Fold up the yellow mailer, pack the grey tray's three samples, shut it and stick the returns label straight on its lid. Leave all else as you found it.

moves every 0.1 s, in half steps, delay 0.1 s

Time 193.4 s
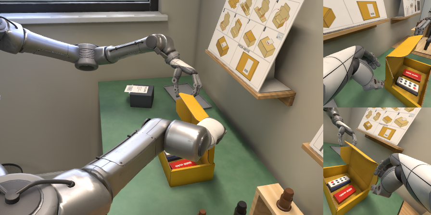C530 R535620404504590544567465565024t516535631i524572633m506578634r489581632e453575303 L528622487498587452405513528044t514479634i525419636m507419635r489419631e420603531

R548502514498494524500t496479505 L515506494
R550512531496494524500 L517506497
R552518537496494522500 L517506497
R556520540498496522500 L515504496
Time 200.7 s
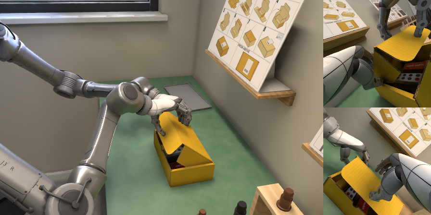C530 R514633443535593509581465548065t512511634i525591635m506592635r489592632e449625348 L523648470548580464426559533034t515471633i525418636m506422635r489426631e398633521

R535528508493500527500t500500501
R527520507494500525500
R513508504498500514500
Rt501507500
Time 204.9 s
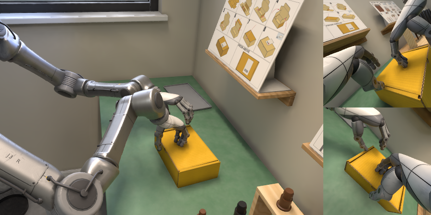C530 R511650441495600498584505554065t512511634i525591635m506591635r489592632e454619351 L524645469548580464427559534047t513483634i525419636m506419635r489418631e399632522

R501476496500496502500t501507500i500493500m500493500r500494500 L477466518500498500500t501496500i500506500m500505500r500505500
R505460493500494502500t501505500i500495500m500490500 L456450531501494496500
R508454489500490502500t501504500i500495500m500495500r500495500 L429462539501490494500t501494500m500503500r500504500
R511464486502486500500t501504500i500495500m500496500r500495500 L409486543501490494500t501494500
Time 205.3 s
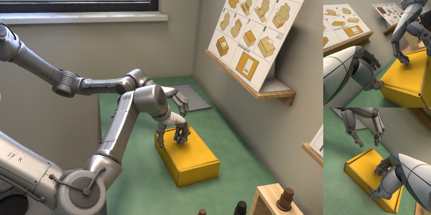C530 R512645440494600498582507557052t513516634i525585635m506584636r489586632e455617350 L518639474550579466427560532039t514480634i525425636m506424635r489423631e395633524

R517480481502482500500 L403494546501488494500t501494500
R524490476502480502500t500502500i499499500 L406498551501488494500t500495499i500503499m500501500
R526494476502478502500t501513498i499492499m500495499 L413502558501488494500t500498500i500501500
R527496474502476502500t500501500i500499500m501500500 L422506566501490494500
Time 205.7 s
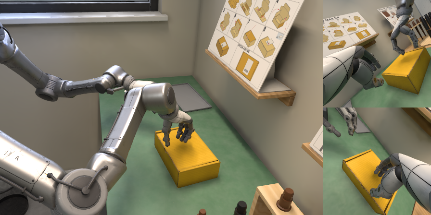C530 R516641436493600498574507567045t514520634i525581635m506581636r489582632e458612346 L499637485557577471427563526031t515473634i525427635m506425635r489425631e374640527

R524496476500476502500i500501500m500501500 L428510575501490494500i500499500
R525494474500478502500 L435512582501492494500
R524494476502478502500m500501500 L437512587501490494500
R525496474502478502500 L437512585501490494500
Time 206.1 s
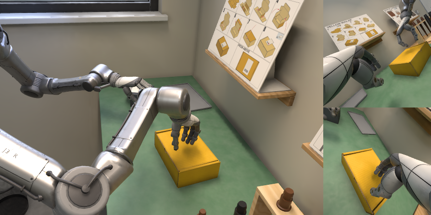C530 R521641431492600496561508579044t514521634i525580635m506581635r489582632e460607343 L485639501562575476428566521031t515473634i525426635m506426635r489425631e354640534

R523496473502478502500 L435512582501490496500
R525494474502476500500 L435512582501490496500
R525494474502476500500 L437512583501490494500
R525496474502478502500 L437512583503490494500
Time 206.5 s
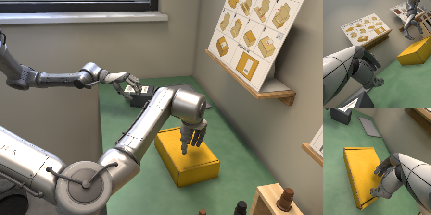C530 R527640426491600496546508588044t514521634i525580635m507581635r489582632e463603341 L471642520566572481429569516031t515473635i525426635m506426635r489425631e336634540

R524496476502478502500 L437510583503490494500
R524496476500478502500 L437512583501490494500
R523496473500478502500 L438512581501490496500
R522494475502478502500 L438512581501490496500
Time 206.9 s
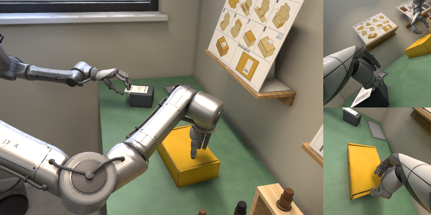C530 R532640421490599495531508595044t514521634i525580635m507581635r489582632e465598342 L459644538571570487431572512031t515473635i525426635m506426635r489425631e321624545

R525494474502478502500 L437512583501490494500
R527494474500478500500 L444512578501490494500
R525496472500476500500 L454512569501490496500
R525496474500476502500 L477514551503494496500
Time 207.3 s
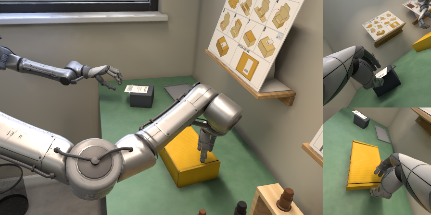C530 R538639416490599494514507599044t514521634i525580635m507581635r489582632e468593347 L447647555574567492433574507031t515473635i525426635m506426635r489425631e310613549

R524496476500478502500 L512518522502496498500
R520496479500482502500 L530516503
R508498487500490500500 L519508495
L503500496
